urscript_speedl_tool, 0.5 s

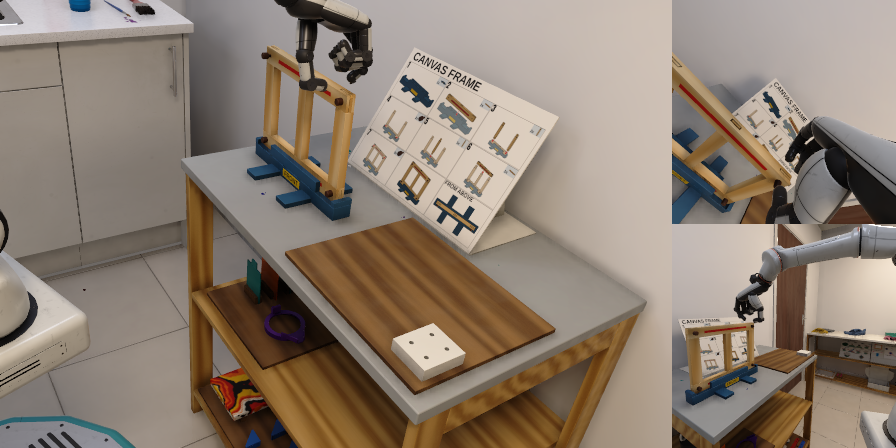R 47 407 1133, 24 96 -13, 80 -12 58, 27, tips 23 32 154, 24 100 156, 9 62 105, -14 57 94, -30 55 85. Base. Camera 671, 5 52 85, 99 -10 0

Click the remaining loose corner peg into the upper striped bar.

speedl(in_tool([0.216, 0.010, -0.070, -0.01, 0.22, 0.02]), a=5)
rq_move(202)
set_thumb([0.000, 0.000, 0.000])
set_index([0.000, 0.000, 0.000])
set_middle([0.000, 0.000, 0.000])
set_ring([0.000, 0.000, 0.000])
set_little([0.000, 0.000, 0.000])
set_base([0.000, 0.000, 0.000])
